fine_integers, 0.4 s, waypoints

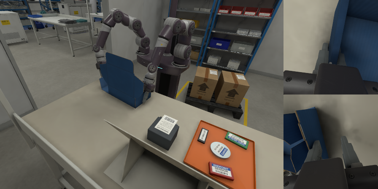R 463 -238 57, 16 42 -89, -1 -90 -43, 44. L 459 145 21, 38 1 -93, 1 -100 -1, 13. Base. Camera 1081 607 592, -66 -50 -56, -63 78 4
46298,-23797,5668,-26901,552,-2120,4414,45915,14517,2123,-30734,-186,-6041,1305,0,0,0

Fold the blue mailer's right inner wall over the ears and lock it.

46361,-22511,2762,-28309,227,-1434,4447,46094,14432,1844,-30745,-171,-6163,704,-3,-7,2
